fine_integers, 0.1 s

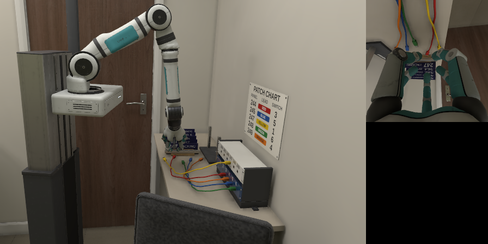R 428 231 130, 0 55 -84, -65 64 41, 45, tips 0 -31 147, 30 -10 146, 18 24 147, -18 25 147, -29 -10 146. Base. Camera 500 -1167 651, -2 96 -27, 100 4 5
42777,23129,13022,-9829,26562,7886,4529,0,-3091,14651,2953,-994,14628,1780,2446,14667,-1805,2493,14684,-2892,-952,14632,0,0,0

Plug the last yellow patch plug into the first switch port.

40326,26144,12017,-12030,26455,7952,4545,0,-3098,14650,3008,-1020,14680,1801,2459,14676,-1844,2529,14660,-2865,-949,14632,18,0,1
